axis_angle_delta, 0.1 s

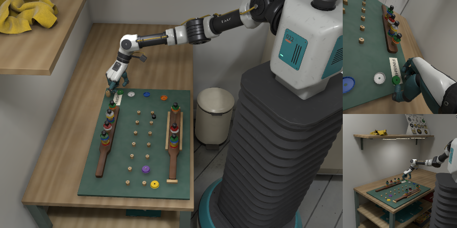R 421 -594 31, -1 0 -100, 95 32 -1, 25, tips 16 19 106, 17 74 107, 6 44 74, -10 41 66, -21 39 60. Base. Camera 837 522 1048, -37 -60 -71, -85 53 0

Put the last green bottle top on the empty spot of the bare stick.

position: 0.0 0.0 -0.4; gripper: 2.5; thumb: -0.1 0.0 0.0; index: 0.0 0.0 0.0; middle: 0.0 0.0 0.0; ring: 0.0 0.0 0.0; little: 0.0 0.0 0.0
